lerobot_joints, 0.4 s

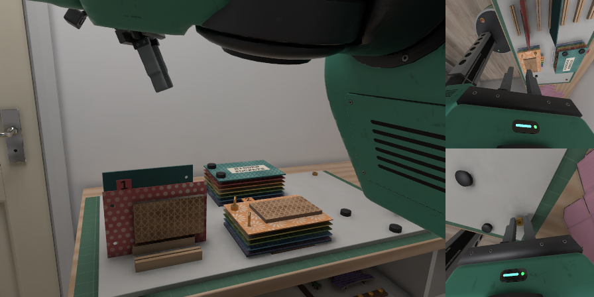R joints 66 67 -94 123 -112 73 30, 422 -312 885, -1 1 -100, 50 -86 -1, 16. L joints 104 69 -92 121 119 -86 120, 437 264 1176, -15 -34 -93, 92 -40 0, 28. Torso joints 719. Base. Camera -116 355 1211, 91 -33 -26, -34 -94 2
{"right_j1.pos": 66.0, "right_j2.pos": 66.8, "right_j3.pos": -94.3, "right_j4.pos": 123.3, "right_j5.pos": -112.5, "right_j6.pos": 73.5, "right_j7.pos": 29.8, "right_grip.pos": 15, "left_j1.pos": 104.5, "left_j2.pos": 68.8, "left_j3.pos": -91.5, "left_j4.pos": 121.4, "left_j5.pos": 119.3, "left_j6.pos": -86.4, "left_j7.pos": 120.0, "left_grip.pos": 25, "t1.pos": 719.3, "forward.pos": 0.0, "left.pos": 0.0, "turn_left.pos": 0.0}

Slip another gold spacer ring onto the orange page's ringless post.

{"right_j1.pos": 69.0, "right_j2.pos": 56.0, "right_j3.pos": -93.3, "right_j4.pos": 127.8, "right_j5.pos": -111.6, "right_j6.pos": 80.9, "right_j7.pos": 43.6, "right_grip.pos": 11, "left_j1.pos": 104.5, "left_j2.pos": 68.8, "left_j3.pos": -91.5, "left_j4.pos": 121.3, "left_j5.pos": 119.3, "left_j6.pos": -86.5, "left_j7.pos": 120.0, "left_grip.pos": 25, "t1.pos": 718.6, "forward.pos": 0.0, "left.pos": 0.0, "turn_left.pos": 0.0}
